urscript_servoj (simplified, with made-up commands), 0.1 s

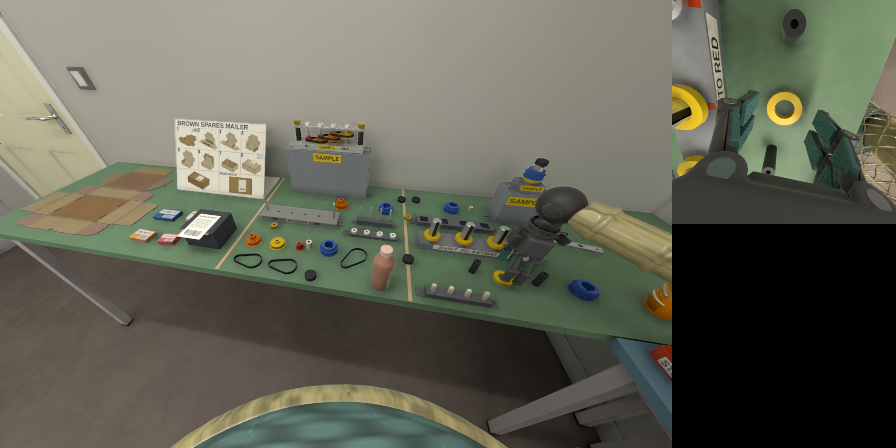R joints 148 93 34 120 -91 -93 -37, 532 -546 920, 0 0 -100, -91 42 0, 71. Torso joints 597. Base. Camera 135 -6 1455, 76 -4 -65, -5 -100 0
servoj([2.5893, 1.6196, 0.5960, 2.0968, -1.5870, -1.6288, -0.6373])
rq_move(94)
set_torso([0.597])
set_base([0.000, 0.000, 0.0000])

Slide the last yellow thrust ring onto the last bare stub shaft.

servoj([2.5769, 1.6209, 0.5834, 2.0965, -1.5993, -1.6080, -0.6375])
